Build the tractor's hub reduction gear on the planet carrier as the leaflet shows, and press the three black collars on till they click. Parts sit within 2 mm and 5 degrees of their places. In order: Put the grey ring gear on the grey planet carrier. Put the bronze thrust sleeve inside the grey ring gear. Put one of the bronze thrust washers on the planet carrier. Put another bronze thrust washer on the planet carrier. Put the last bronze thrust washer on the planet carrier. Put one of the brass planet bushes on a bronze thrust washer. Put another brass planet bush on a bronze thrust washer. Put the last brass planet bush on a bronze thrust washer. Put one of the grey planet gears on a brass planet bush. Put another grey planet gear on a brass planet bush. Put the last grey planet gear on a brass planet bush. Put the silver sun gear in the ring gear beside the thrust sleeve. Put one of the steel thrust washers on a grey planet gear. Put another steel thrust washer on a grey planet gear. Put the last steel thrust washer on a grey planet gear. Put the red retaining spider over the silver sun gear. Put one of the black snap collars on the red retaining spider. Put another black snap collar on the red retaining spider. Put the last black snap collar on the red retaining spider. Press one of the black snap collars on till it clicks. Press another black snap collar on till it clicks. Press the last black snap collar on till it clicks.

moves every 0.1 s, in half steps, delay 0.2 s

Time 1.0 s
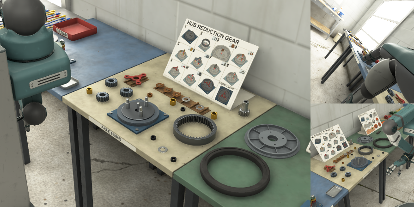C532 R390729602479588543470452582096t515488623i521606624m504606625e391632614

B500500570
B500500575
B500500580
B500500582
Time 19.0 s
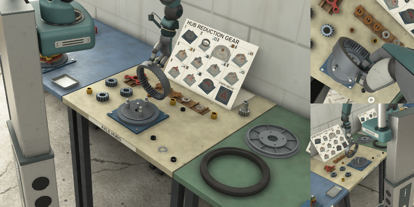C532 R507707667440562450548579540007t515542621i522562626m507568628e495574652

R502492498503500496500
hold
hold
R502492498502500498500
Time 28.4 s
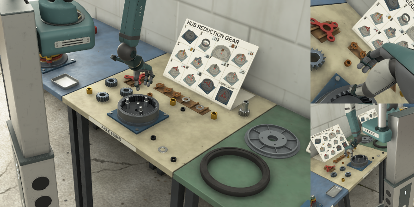C532 R499740683498600501567500574040t515519625i524574626m506575626e490599665

R525560554t500501500i500500501m500499500
R514560528t500508498i500496499m500496498
R505540509502500500500t500501500i500499500m500499500
hold
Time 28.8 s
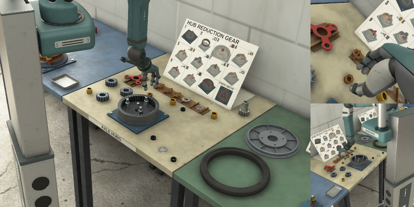C532 R505749696498600501565501576033t515522625i524571626m506571626e488608667

Rt500498501
hold
R500502500
R502518502
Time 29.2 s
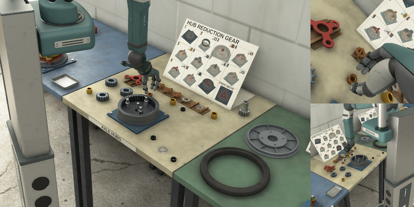C532 R506754697498600501565500576031t515524625i524570626m506570626e487613667

R501532504
R500532502
R500522500
R500512500
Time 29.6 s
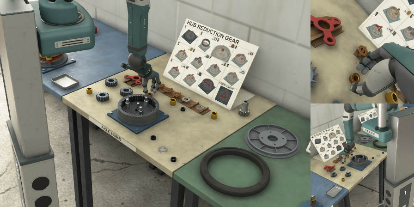C532 R506758698498600501565500576031t515524625i524570626m506570626e487617667

R500504498
hold
hold
Rt500506500i500494500m500495500
hold
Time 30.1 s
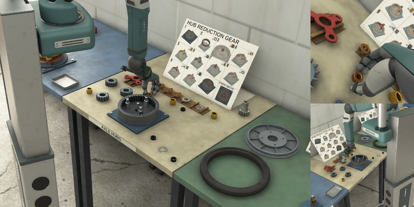C532 R506760698498600502565500576031t515524625i524570626m506570625e487620667

Rt500506500i500494500m500495500
Rt500505500i500494500m500495500
Rt500500499i500498500m500495500
Rm500494500
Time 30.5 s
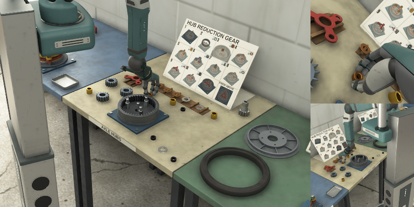C532 R506760698498600502565500576021t515529625i524565626m506565625e487620667

Rt501506499i500496499m500499499
Rt501514497i499494498m500498498
R500498500t501515497i499493498m500498498
R500484500
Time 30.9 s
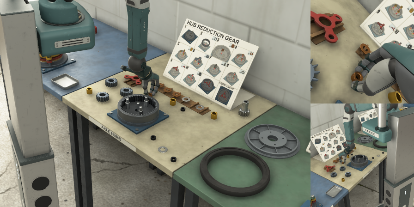C532 R506760698498600502565500576018t515529625i524562626m506562626e487620667

R499464496500500500500i499492498m500495498
R495442479500502500500
R490426456500504500500
R481430431500508500500t503513496i498492497
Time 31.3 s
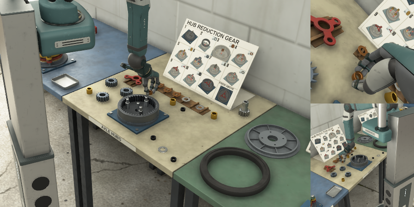C532 R506755697498600502565500576016t514531624i525562626m507563625e487616667

R476444410500510500500t503514496i498491497m499494498
R472460397500512500500t503516495i498490497m499493497
R471470393500514500500
R471476391500516502500
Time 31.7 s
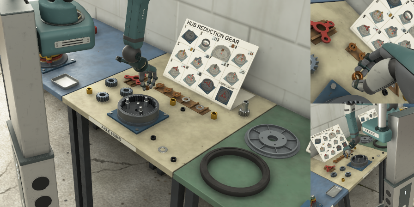C532 R502742683498600502569500572016t515531624i524562626m506562625e490603665

R472482395498516502500t503516495m500494498
R477502416498514500500
R486520443500510500500
R494520471
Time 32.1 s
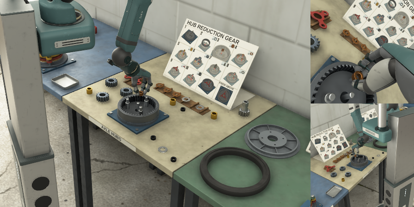C532 R496737662498600502577500564015t515532624i525562626m506562625e497601659

hold
hold
R500500498
R500500498500502500500
R498504498504506499500
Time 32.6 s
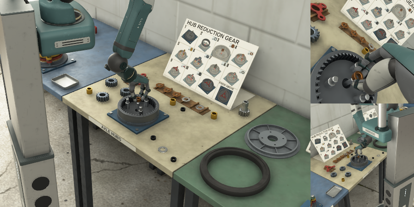C532 R494741656498600502579500561015t515532624i525562626m506562625e500606655

R499510496508510499500
R499514496508508499500
R500514498
R500516500
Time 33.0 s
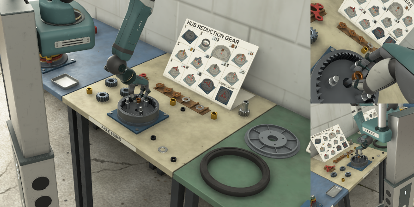C532 R494742656499600506582498558015t515532624i525562626m506562625e500608655

R500518500t504516495i497489496
R500526500
R500532498
R500534500
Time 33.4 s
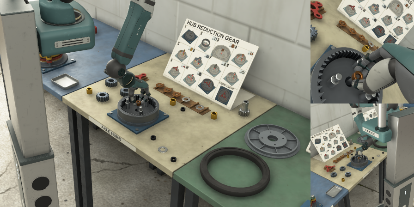C532 R494745656499600507582497557015t515532624i525562626m506562625e500612655

R500530500
R500518498
R500506498
hold
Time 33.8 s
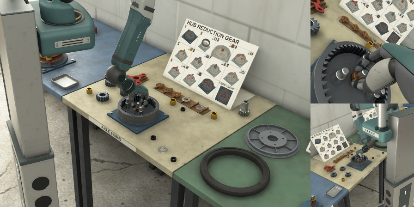C532 R494752656499600507582497557015t516531624i524563626m506561625e499619654

hold
Rt501508498i499494498m500497499
Rt500499500i500499500m500499500
Rt500498500i500502500m500502500
Rt500496500i500504500m500504500
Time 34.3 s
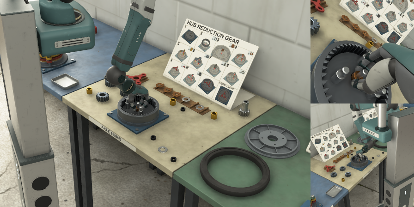C532 R494752656499600507582497557015t516531624i524563626m506562625e500619654

Rt500493500i499507500m500508500
Rt499492500i499507499m500508500
Rt499492500i500503499m500504500
Rt499494500
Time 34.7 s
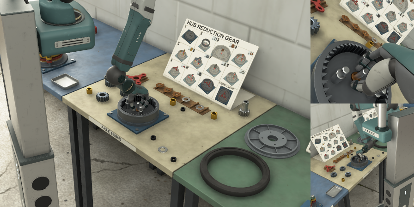C532 R494752656499600507582497557025t516527624i524568626m506568625e500619654

R502488502t499496500
R502464502
R502442502t499501500
R500430500t500503500
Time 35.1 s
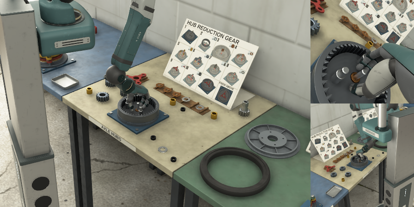C532 R494751656499600507582497557034t515521624i524570625m506570625e500619654

R500444498
R500470500
hold
hold
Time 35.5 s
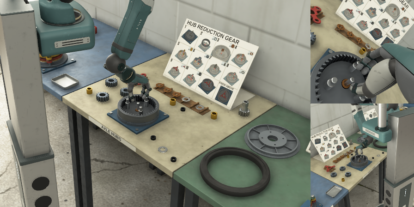C532 R494739656499600507582497557032t515523624i524570625m506570625e500607655

hold
Rt500499501i500502501m500499500
Rt500492502i499510503m499492496
Rt500479502i496523502m499481479
Rt500470499i495530499m500475460
Rt500472497i494525496m501483458
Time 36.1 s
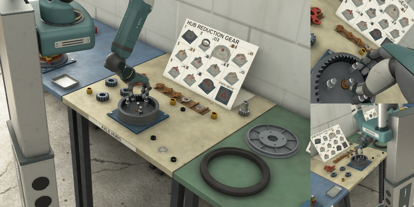C532 R494738656499600507582497557034t515521625i524574626m506568625e500606655

Ri494514496m501495474
Ri496505498m501499490
Rm500500494
Rm500499496
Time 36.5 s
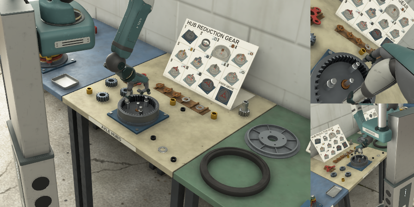C532 R494738656499600507582497557069t515490624i517604624m506544580e500606655

hold
hold
hold
R512498518t500504501i500496501
R525500538500498502500t500516501i500483499
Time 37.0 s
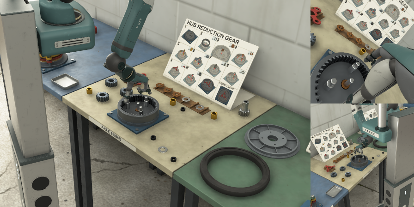C532 R494738656499600507582497557072t515488623i515605624m506544575e500606655

R538510560502496502500t500516500i500483498
R546522575502496502500t500513497i500486493
R551528582502496502500t500509491i501487484
R551528584501498504500t501512484
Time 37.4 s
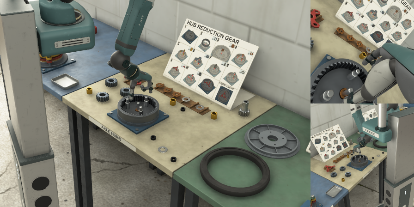C532 R497738661498600507581497558057t515497624i515594625m506544575e499603657

R551528582501498504500i500497493
R551528584t500504491i500499497
R551528584502500502500t499500499i500500499m500500499
R551530582502500502500t499502501i500496498m500500497
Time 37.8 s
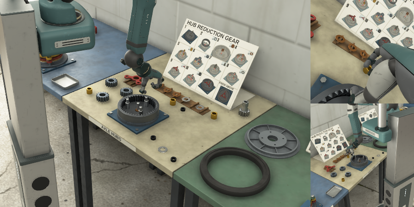C532 R509745679495600508580499560031t516514610i516578609m506544575e496605660

R551528582502500502500t500501500i500501500m500500499
R549528580502500502500t500505498i500498499m500500499
R541530566t501501498i500501500m500500502
R530530549502500500500
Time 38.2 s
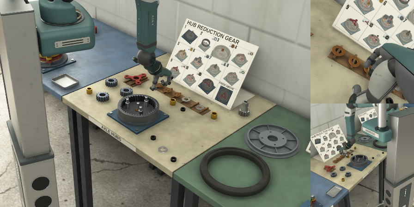C532 R520751697493599509580500560029t515516609i516576608m506544573e493612662

R517520525502502500500
hold
R502500500
hold
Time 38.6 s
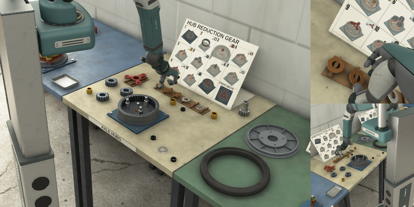C532 R526757707492599510580501560028t516517607i516577608m506544574e492621662

R500500500500498498500
R500500500496494497500
R500502500493488495500
R500502502493486493500
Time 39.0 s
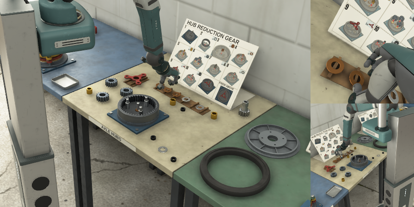C532 R526757707492599510580500560028t516517607i516577608m506544575e492621662

R500504500495488493500
R500504500495490495500
R500506500495490495500
R500510500496492497500
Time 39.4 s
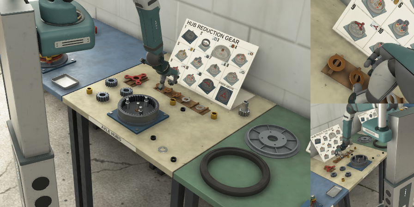C532 R527757707495600505574500567028t516517607i516577608m506544575e491622662

R500516500496494497500
R500520500
R500518500
R498512498
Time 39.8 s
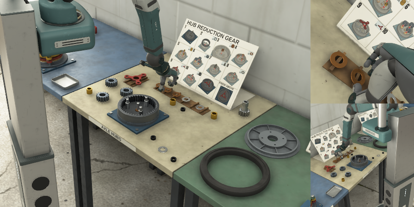C532 R527760707498600502570500571028t516517607i516577608m506544575e491624662

R500504500
hold
hold
Rt500506500i500495501
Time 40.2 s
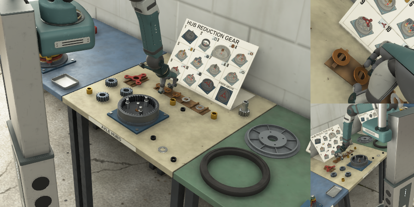C532 R527762707498600502570500571028t516517607i516577607m506544575e490626662

hold
Rt500503500
Rt500499499i501495500
Ri501495500
Ri501495500
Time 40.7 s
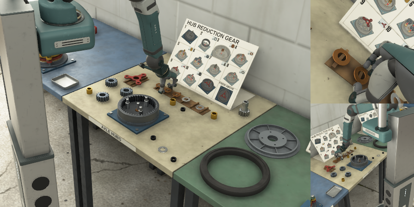C532 R526762707498600502570500571023t516519607i517572607m506544575e490626662

Ri500496501
Ri500496501
Ri500496500
Ri501495500
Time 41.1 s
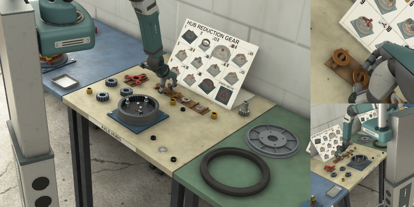C532 R527762707498600502570500571022t516518606i518567607m506544575e490626662

Rt500502500i500499500m500500499
Rt500504500i500497499m500500497
R500498498t500504499
R500492500m500500497
R500480498m500500497
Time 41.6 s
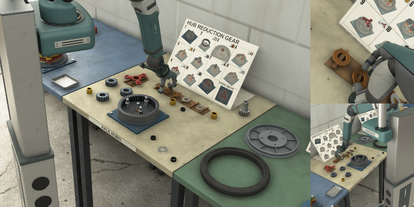C532 R526762707498600501570500571021t516519607i517566608m506544573e490626662

R499464496i501496498m500500497
R491450481500502500500t499500499i501497498m500500497
R482440459502504500500m500500497
R471442433502508502500m500500499
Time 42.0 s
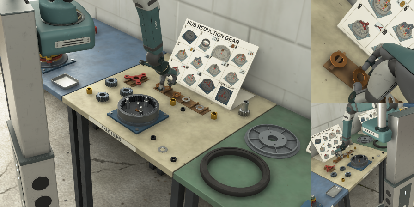C532 R526757707498600502570500571021t517519607i517567608m506544569e491622662

R463456416502510502500
R459470405502512502500t500502499i500497499
R455482401502512502500
R455488401500512502500t500503499i500496499m500500499
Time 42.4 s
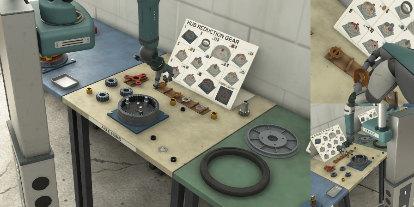C532 R520746693498600503574500567021t516518607i518566608m506544568e494608662

R457490401500514502500i501495498m500501498
R455490401502516502500
R455492401502518502500i501495498m500501498
R456492399502518502500
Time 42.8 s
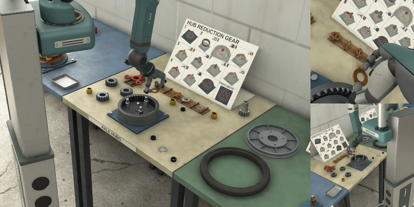C532 R511743673497600505580500560021t517519607i517567608m506544566e498603657

R457490401500518502500
R462494410500518502500
R470506427502516500500
R478510453502512500500t500501499
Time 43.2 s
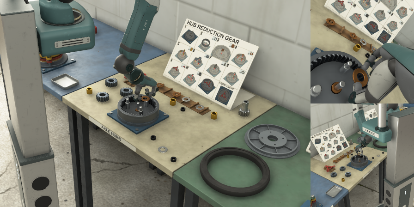C532 R501741653496600506587500549021t517519607i517567608m506545565e504605650

R491506479i500496499m500499501
Rm500499502
Rt499501499
Ri501496498m500500502
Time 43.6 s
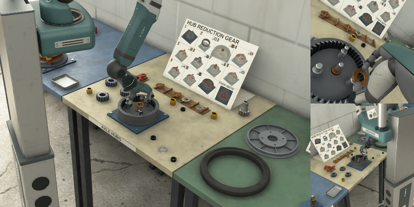C532 R497742645497600508591500543021t517519607i517567608m506544565e507610645

R502508498
R504520501
R502528502
R500530500
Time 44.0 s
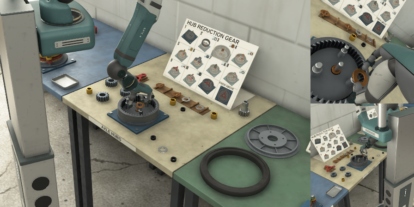C532 R498744645497600507591500542021t516519607i517567608m506544567e507611645

R500522500
R500514500
R502506500500500500500
R502504500
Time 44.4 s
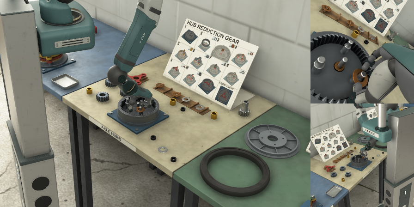C532 R498749645497600507590500543021t516519607i518567608m506544568e507616645

R502504500
R502502500
R502502500
R500502500
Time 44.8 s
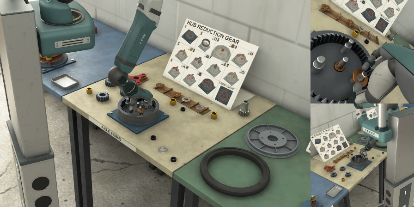C532 R498750645497600507590500543021t516519607i518567608m506544568e507617645

hold
hold
Ri500498499
Rt500501500i500499500
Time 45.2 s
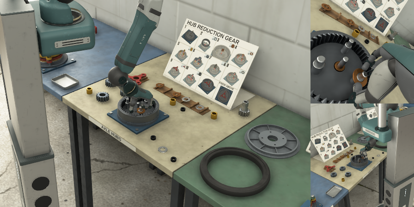C532 R498750645497600507590500543021t516519607i518567608m506544568e507617645

Rt499499500i500501500
Rt498497501i500503500
Rt499494504i500506500
Rt500497501i499510500m500500503
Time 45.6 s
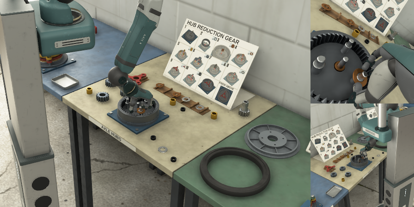C532 R498750645497600507590500543022t516519607i517567608m506544568e507617645

Rt501501499m500499505
Ri499504499
Rm500500504
hold
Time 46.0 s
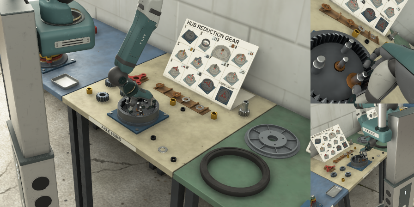C532 R498750645497600507590500543029t516516608i517577608m506543571e507617645

hold
R505474507
R513452520500498500500
R534454547500494500500
R552474574502492502500
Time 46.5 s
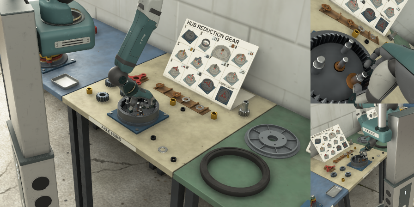C532 R499748646497600507590500543028t516517607i516576607m506544574e507616645

R566494594502492502500
R567508598502492500500
R567516596504494501500
R567518596504494501500
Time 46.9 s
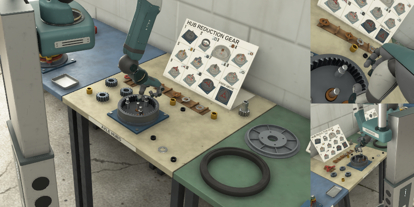C532 R508742659495600508588501547028t516517607i516576607m506544574e504604650

R567518596
R565518596502496500500
R566522594502498500500
R562528589502498500500
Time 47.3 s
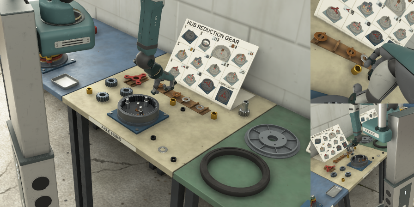C532 R520746676494599509586500550028t516517607i516577607m506544574e501606654

R547542567502498500500
R530552543
R514538518
R505514505
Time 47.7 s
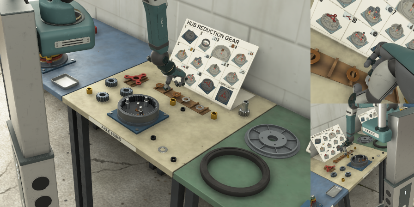C532 R534752696493599510585501552028t516517607i516577607m506544574e498615657

hold
hold
R500514498
R502528498
